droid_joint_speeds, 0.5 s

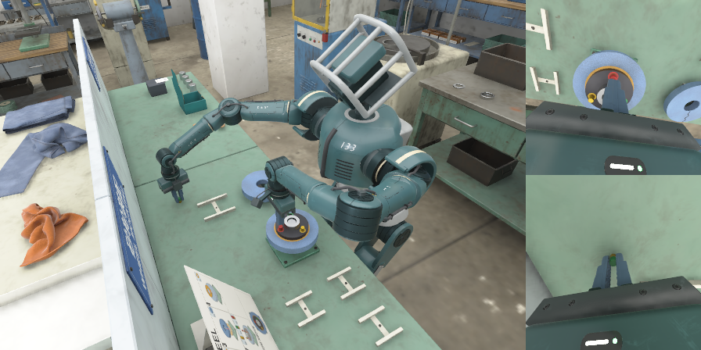R joints 93 38 -121 51 -69 70 87, 588 -386 23, 0 -1 -100, -98 -19 0, 11. L joints 113 22 -105 118 -74 75 89, 342 37 155, 1 0 -100, -2 -100 0, 0. Torso joints 369. Base. Camera 659 649 912, -31 -71 -63, -89 45 -6

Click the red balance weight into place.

[0.04, 0.02, 0.00, 0.04, -0.01, 0.02, 0.01, 1.00, 0.01, 0.06, 0.01, 0.04, 0.01, 0.02, -0.06, 0.64, 0.001, 0.000, 0.000, 0.000]
